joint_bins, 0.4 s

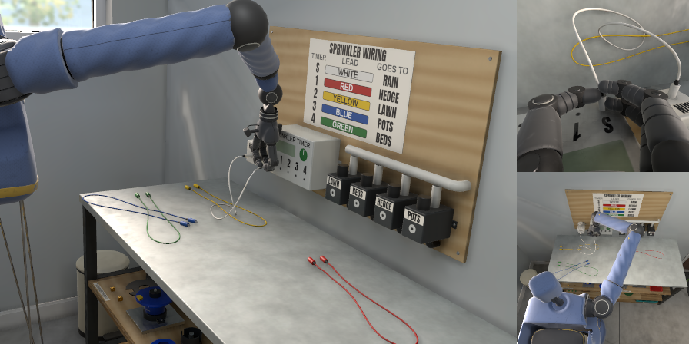R joints 107 26 -119 87 -57 16 71, 908 -97 1066, 11 19 -98, 13 97 20, 0, tips 0 -14 159, 15 3 160, -15 14 161. Torso joints 802. Base. Camera -160 -1661 1583, 53 80 -27, 84 -54 6

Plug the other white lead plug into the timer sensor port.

128 128 128 128 128 128 128 0 128 129 127 128 126 127 128 126 127 128 128 128 128
